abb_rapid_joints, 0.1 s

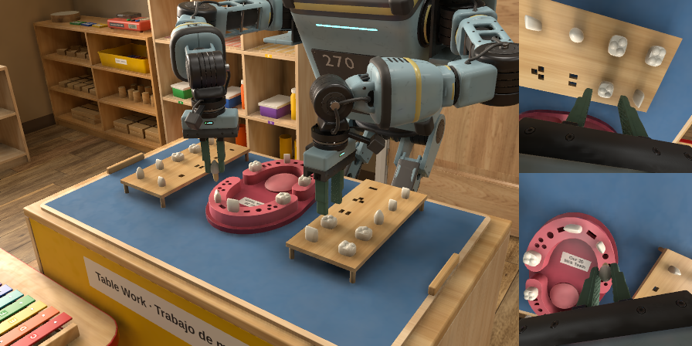R joints 124 10 -101 64 -83 82 17, 613 -59 120, 0 0 -100, 58 -81 0, 18. L joints 114 35 -89 85 85 -87 -39, 579 203 96, 0 0 -100, 100 2 0, 41. Torso joints 361. Base. Camera 1343 658 586, -70 -57 -43, -62 79 -5
T_ROB_R: MoveAbsJ [123.6,10.4,-100.7,63.8,-82.5,82.3,17.0], vmax, fine, tool0;
T_ROB_R: g_MoveTo 17.6;
T_ROB_L: MoveAbsJ [114.2,35.3,-89.0,85.3,85.4,-87.1,-39.0], vmax, fine, tool0;
T_ROB_L: g_MoveTo 41.5;
Set_torso [361.1];
Set_base [0.0,0.0,0.0];

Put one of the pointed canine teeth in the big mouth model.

T_ROB_R: MoveAbsJ [122.8,10.4,-100.9,63.5,-83.0,81.7,16.7], vmax, fine, tool0;
T_ROB_R: g_MoveTo 9.5;
T_ROB_L: MoveAbsJ [113.7,35.2,-89.1,85.1,85.0,-86.7,-39.6], vmax, fine, tool0;
